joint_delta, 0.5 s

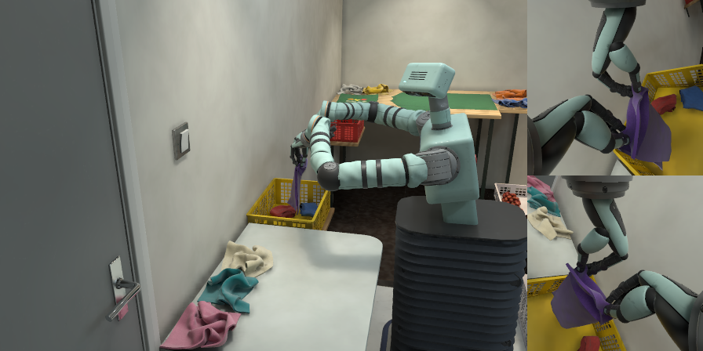R joints 85 60 -55 106 89 -80 63, 582 -116 342, 8 4 -100, 89 45 9, 2, tips 13 34 104, 18 48 106, 3 50 104. L joints 89 31 -52 93 80 -95 76, 580 -43 334, 7 -4 -100, -88 46 -8, 1, tips 14 -25 105, 18 -40 105, 3 -37 105. Torso joints 181. Base. Camera 147 1750 997, 29 -89 -36, -96 -29 -3

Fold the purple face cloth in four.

R479476487458497521468498t502520491i499485493m500495498 L479488487458491543463499t502477492i497514493m501506496 T545 B500500500
